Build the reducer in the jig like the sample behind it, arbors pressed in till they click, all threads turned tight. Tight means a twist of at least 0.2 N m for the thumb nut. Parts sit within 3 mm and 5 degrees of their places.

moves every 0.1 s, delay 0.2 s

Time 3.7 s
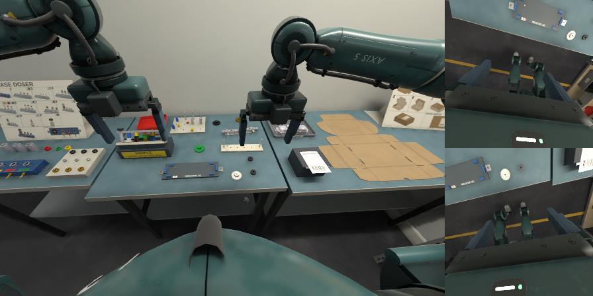C544 R529564322500600500600500507110e600520300 L453556313500600500600500507110e388512277

hold
B503502500
B512508499
B524515498
B535522498
B544528498
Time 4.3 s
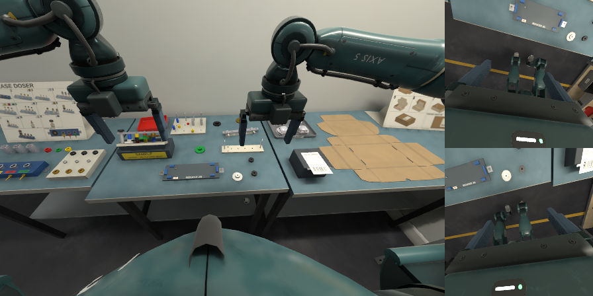C544 R529564322500600500600500507110e599520301 L452555313500600500600500507110e387512278

B550533497
B553534497
B552534497
B548531497
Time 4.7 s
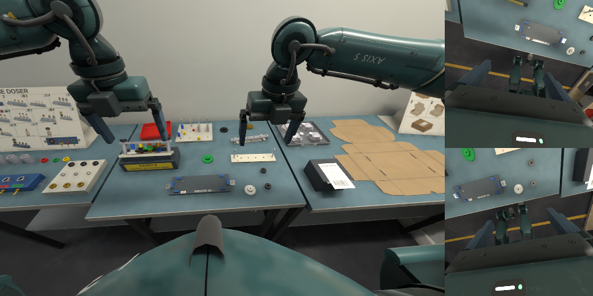C544 R529564322500600500600500507110e600520300 L453556313500600500600500507110e388512277

B542527497
B534521498
B523515499
B510507499
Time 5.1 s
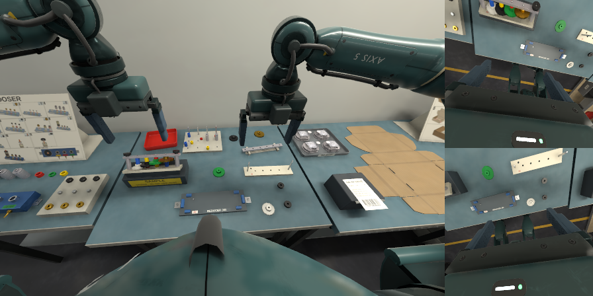C544 R529564322500600500600500507110e600520300 L453556313501600500600499507110e388512277

hold
hold
hold
hold
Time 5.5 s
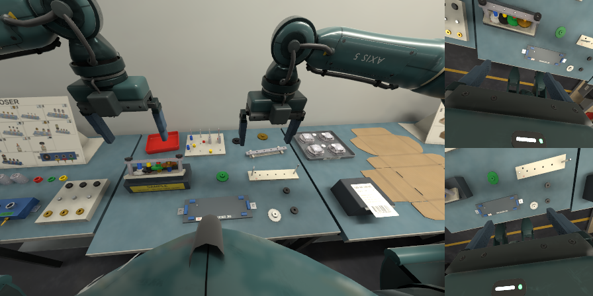C544 R529564322500600500600500507110e600520301 L453556313500600500600500507110e388512277

hold
hold
hold
B500501495
B499503484
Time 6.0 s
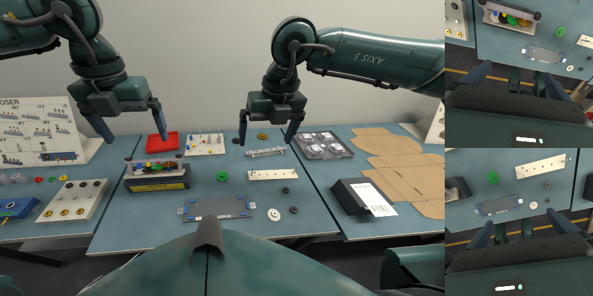C544 R529564322500600500600500507110e600520300 L453556313500600500600500507110e388512277

B498507470
B497510456
B497513444
B496514435
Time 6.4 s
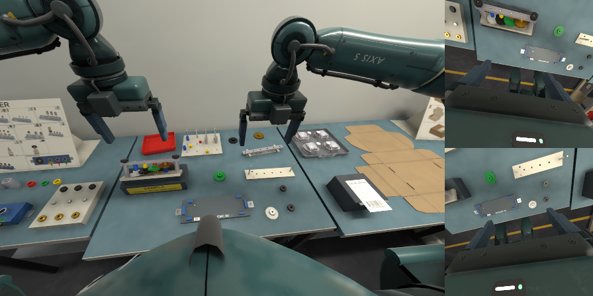C544 R529564322500600500600500507110e601520298 L453556313500600500600500507110e388512279

B496516429
B496517424
B496518422
B496517423
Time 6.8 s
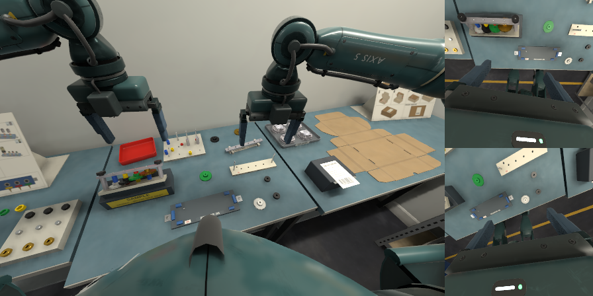C544 R529564322500600500600500507110e601520297 L453556313500600500600500507110e388512280

B496516426
B496515432
B497513441
B497511452
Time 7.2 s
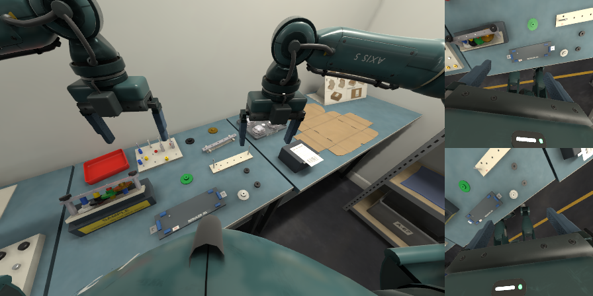C544 R529564322500600500600500507110e601520298 L453556313500600500600500507110e388512279

B498508464
B499505477
hold
hold
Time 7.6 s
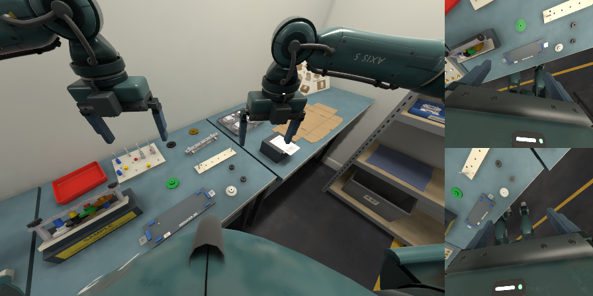C544 R529564322500600500600500507110e600520300 L453556313500600500600500507110e388512278

hold
hold
hold
R493509508500505500460 L490506506500499500460
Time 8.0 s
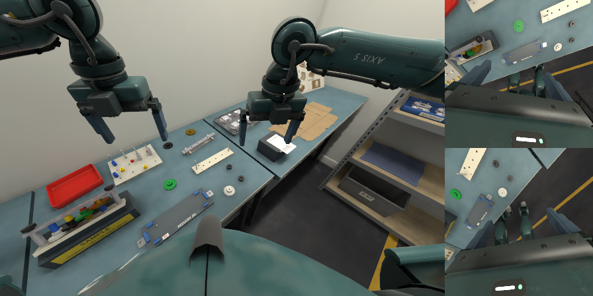C544 R529564322500600500600500507110e600520300 L453556313500600500600500507110e388512277

R485519516500510500460 L478512514501497500460
R477530525500515500460 L466518521501495500460
R473534530500518500468 L460522525501494500460
R472537532500519500500 L457524526501494500460
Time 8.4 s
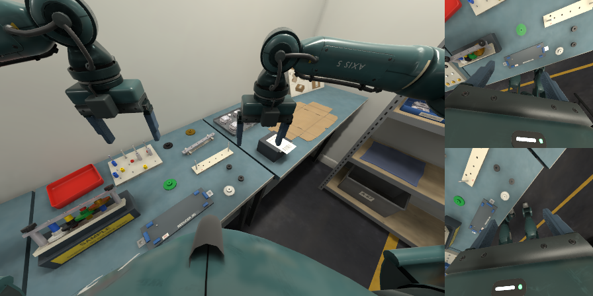C544 R524571328500600500600500494087e594523304 L445560318500600501599500511087e384516275

R472538532501519500500 L457524527501494500460
R472538532501519500500 L457523527501494501460e491511491
R471537533501520500500 L457523527502494501460e494509494
R471537533501520501500 L456523527502494501500e495509495
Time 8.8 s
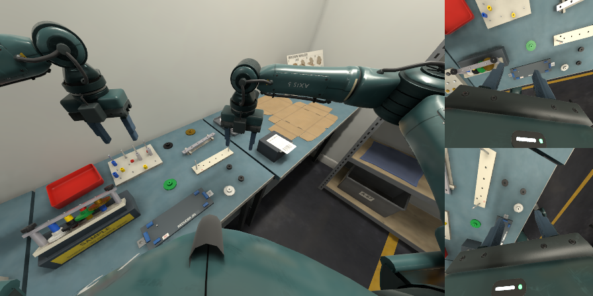C544 R512587341500600500594499467064e581530311 L427570329500600502598499520051e379523271

R471538533501519501500 L457524526502494500500
R471538533501518500500 L457523527502493500500
R472538532501517500500 L457523527501493501500
R474538530501517501500 L457524527501494501500
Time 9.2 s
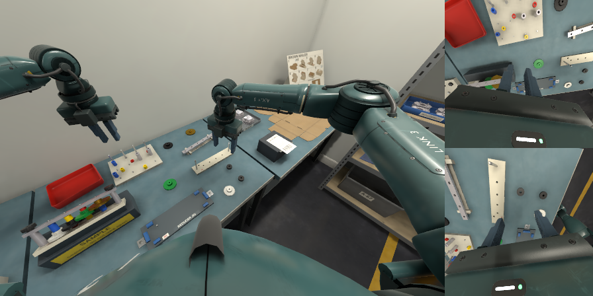C544 R500602354500600499582499442064e563538315 L408580340500600504596499529020e378527270

R477539526501518501500 L458524527502494501500
R485539517501516500500 L458523527502495501500
R492537508501511500500 L458524526502495500500
R498531504501506500500 L461528525502494500500
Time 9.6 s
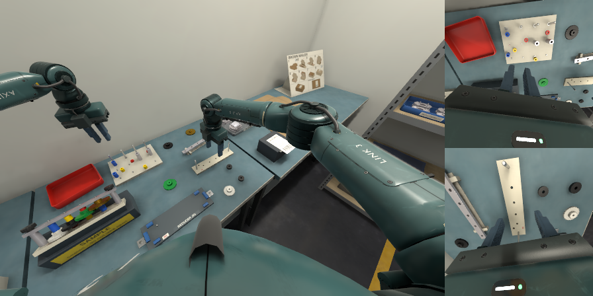C544 R491619364500600499565500424064e544549313 L390590351498600505593500537020e380531274

R499523502 L466534523502493501500
R500512501 L479541515501495501500
R500504500 L492544507
L500537502501499500500
